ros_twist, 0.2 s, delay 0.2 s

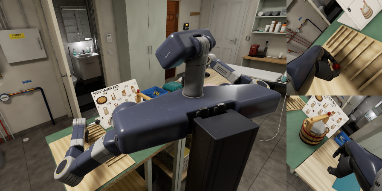R 501 -302 1193, 0 0 -100, 82 57 0, 19, tips 15 23 125, 15 71 126, 7 43 75, -10 40 66, -21 39 60. L 556 423 912, 0 0 -100, -99 -13 0, 9, tips 15 -29 125, 16 -61 126, 6 -44 70, -10 -40 62, -22 -39 57. Base. Camera -361 297 1645, 85 -27 -45, -32 -95 -4

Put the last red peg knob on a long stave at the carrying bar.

right_twist: {linear: {x: 0.000, y: 0.000, z: 0.000}, angular: {x: 0.00, y: 0.00, z: 0.00}}
right_gripper: {position: 0.019}
right_thumb: {thumb_x: 0.000, thumb_y: 0.000, thumb_z: 0.000}
right_index: {index_x: 0.000, index_y: 0.000, index_z: 0.000}
right_middle: {middle_x: 0.000, middle_y: 0.000, middle_z: 0.000}
right_ring: {ring_x: 0.000, ring_y: 0.000, ring_z: 0.000}
right_little: {little_x: 0.000, little_y: 0.000, little_z: 0.000}
left_twist: {linear: {x: 0.000, y: -0.172, z: 0.122}, angular: {x: 0.00, y: -0.01, z: -0.36}}
left_gripper: {position: 0.000}
left_thumb: {thumb_x: 0.000, thumb_y: 0.000, thumb_z: 0.000}
left_index: {index_x: 0.000, index_y: 0.000, index_z: 0.000}
left_middle: {middle_x: 0.000, middle_y: 0.000, middle_z: 0.000}
left_ring: {ring_x: 0.000, ring_y: 0.000, ring_z: 0.000}
left_little: {little_x: 0.000, little_y: 0.000, little_z: 0.000}
cmd_vel: {linear: {x: 0.000, y: 0.000}, angular: {z: 0.00}}
